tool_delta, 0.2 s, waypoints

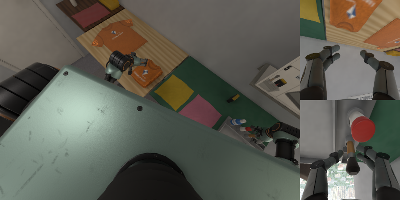R 728 736 -21, 28 95 -12, 51 -4 86, 32, tips 0 -25 146, 12 23 146, -12 24 146. L -65 542 459, 31 71 64, -90 0 43, 50, tips 0 34 146, 12 -33 147, -12 -33 147. Base. Camera 817, 0 95 31, 100 0 0

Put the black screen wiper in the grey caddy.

R500502476500500499501t500500500i500500500m500500500 L500500500t500500500i500500500m500500500 B500500500
